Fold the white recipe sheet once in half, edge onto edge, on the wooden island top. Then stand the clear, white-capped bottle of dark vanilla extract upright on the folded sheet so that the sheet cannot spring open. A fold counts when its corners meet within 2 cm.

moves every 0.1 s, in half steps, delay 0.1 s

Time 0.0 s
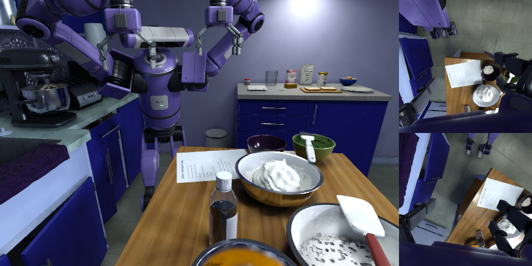C521 R447522434500600500599500514128e369484457 L519516483500600500599500514128e563480551

hold
R500506500e502524484 L500506500e514516486
R501520498e507568458 L501520498e530546464
R501540496502500501500e514600445 L502536494502500501500e536568454
R500550494e516610444 L502548494e531574456
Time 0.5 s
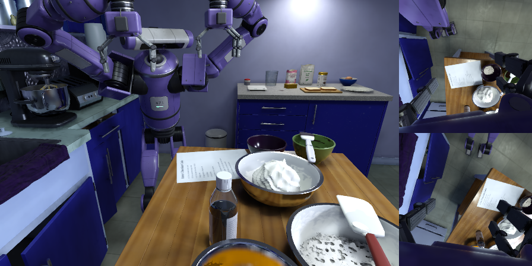C521 R447526434500600500599500514128e370491452 L519519483500600500599500514128e566484547

R501552498e517600455 L501550498e525570467
R499544502e510574472 L499544504e517560476
R499536504e505550487 L499538504e511552481
R501536503e501540492 L499538502e511550483
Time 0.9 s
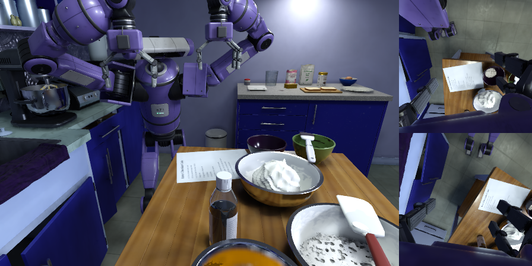C521 R447536434500600500599500514128e373512443 L519529483500600500599500514128e572500539

R500536500e500536494 L500536500e508548484
R500524500500500500500e501530496 L500524500500500500500e503542486
R499508502e503516499 L499508502e501524492
R499498504 L499500504
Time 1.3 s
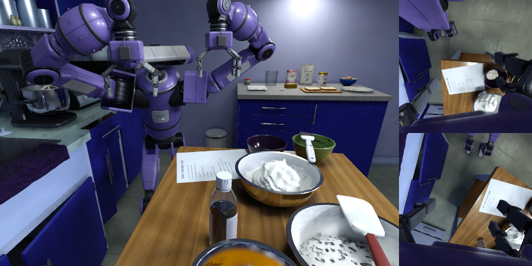C521 R447543434500600500599500514128e373520442 L519536483500600500599500514128e574510536

hold
L500502500
hold
R503504499500500500496 L503502497
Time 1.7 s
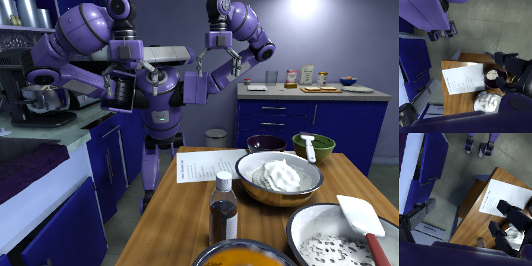C521 R447542434500600500599500514128e373520442 L519536483500600500599500514128e574511536

R513508500e503490503 L507504492499500502500
R525516501500500500486e509480505 L513510481499500504500
R545526500e522474504 L526516465499502508500
R562538499500502500473e538484495 L536522449498502510500
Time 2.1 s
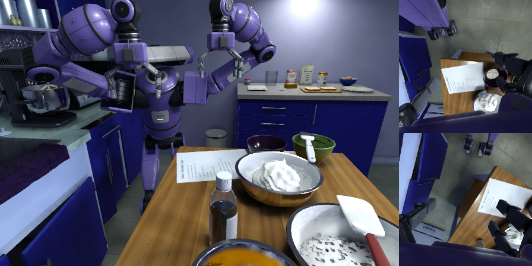C521 R451545434500600500599500514122e374518442 L521537480498600499599502514128e575512535

R577548499e556502482 L544528437498500512500
R588554498498502499483e568510476 L549530431497500514500
R590556499e572514478 L552530428497502514500
R589556501501502498478e575516481 L552530428497502514500
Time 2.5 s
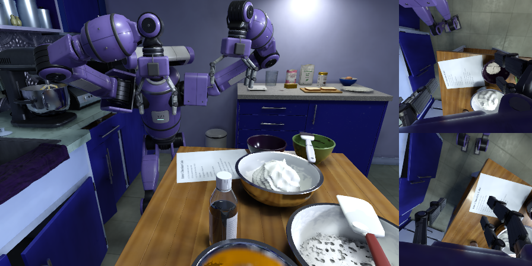C521 R469556434499600500599501513086e386517439 L531543466488599499598512513128e578519531

R589556501501502498500 L550530427497500514500
R590556499498502499478 L550530427497500514500
R590556499498502499500 L550530427497500514500
R589556501499502497483 L550528429495500513500
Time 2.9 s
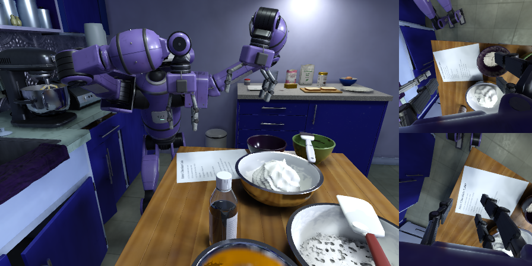C521 R489568434499600500599501511057e404521435 L542550450476597499596524511128e578519528

R578550501501502498500 L544524437495500513500
R565540498501502498494 L536520447496500511500
R545528500 L525514462
R528518500e522502504 L515508476497500503500
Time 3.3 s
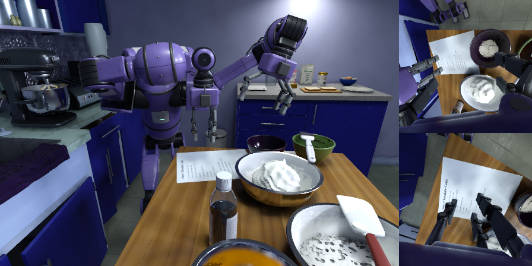C521 R505578434499600501600501510042e420527435 L552555437467594497594533511128e574515522

R513508500e509496503 L504502489
Re502498501
hold
R500498500
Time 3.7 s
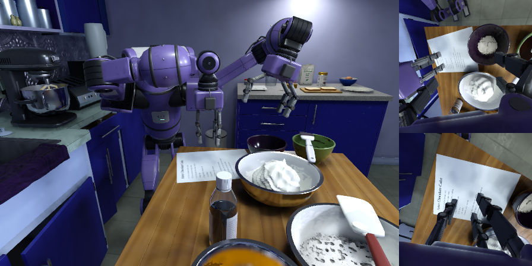C521 R507580434500600500600500510042e424527435 L553556435466594496593534510128e573514520

R500502500
R500508500
R500520500
R502534501
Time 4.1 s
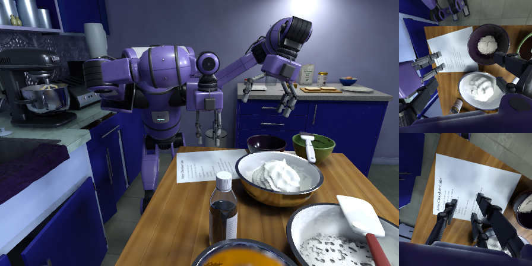C521 R507581434500600500600500510042e424527435 L553556435466594496593534510128e573514521

R502548501
R501556498
R502558501
R502550501
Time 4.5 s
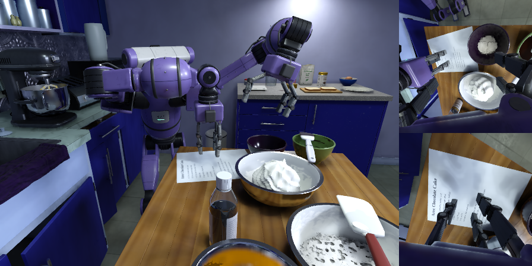C521 R508592434500600500600500510042e424532434 L553556435466594496593534510128e573514521

R502538501
R500526500
R498516499
R498508499
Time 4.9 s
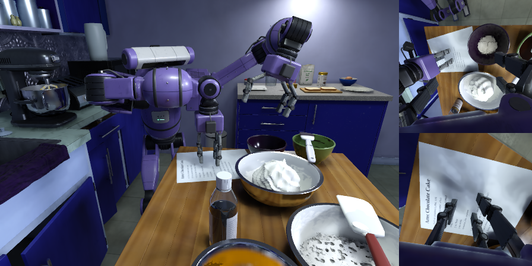C521 R508600434500600500600500510042e424537432 L553556435466594496593534510128e573514521

R500506500
hold
hold
hold
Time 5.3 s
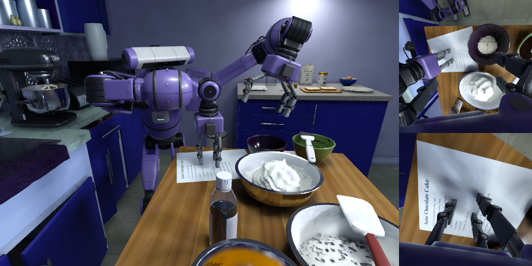C521 R508601434500600500600500510042e424538432 L553556435466594496593534510128e573514521

R500502500
hold
R500504500
hold
hold
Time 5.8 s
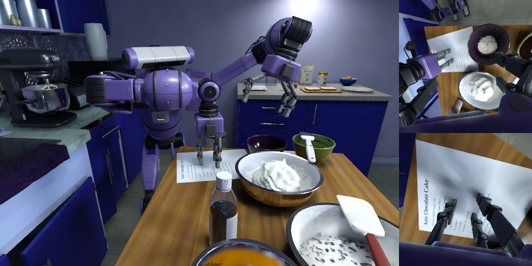C521 R508601434500600500600500510042e424538432 L553556435466594496593534510128e573514521

hold
R500502500
R500504500
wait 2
R493504502500504500500
R486504503500506500500
R475504506500510500500
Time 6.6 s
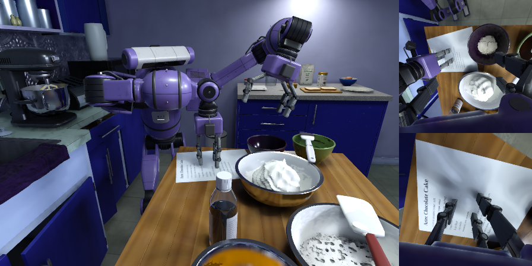C521 R507601435500600500600500508042e423538432 L553556435466594496593534510128e573514521

R465504508500514500500
R453504511500518500500
R450504514502520501500 L500500500500500500495
R453502512502518501500e460490498 L496502499
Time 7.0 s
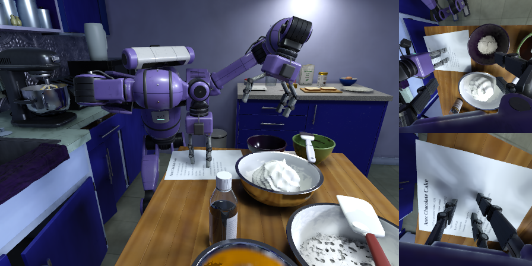C521 R499601437501600499600499497042e416538431 L553556435466594496593534510128e573514521

R460502509499516502500 L492506499499500502482
R472502507499512502500 L485510501500500504500
R481500506502506501500 L480514501500500504477
R488494504502502501500 L475520499500500504500
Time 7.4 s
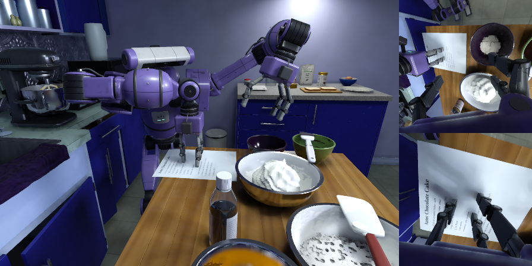C521 R492601439500600499599500486042e408536431 L550557435464593496593536510108e574515521

R491484501501502498500 L470522500498498506471
R484474503498500493500 L470522502498498506500
R471474504497500486500 L470522502499500508472
R453482506497500480500 L468522501499500508500
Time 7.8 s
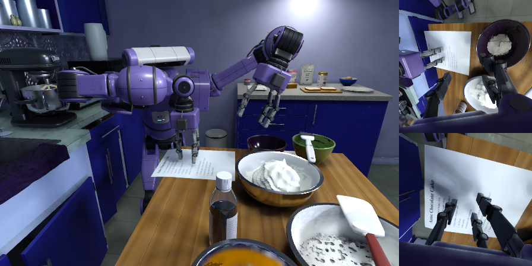C521 R488597439504600499599496485042e403534431 L544562435460592495591540510072e575517522

R440490508497500473500 L468522501500498506472
R431496507497500469500e365514525 L468522501500498506500
R426500509495500466500e355518540 L468522501500500506472
R426504511495500466500e354522555 L470522500498500506500
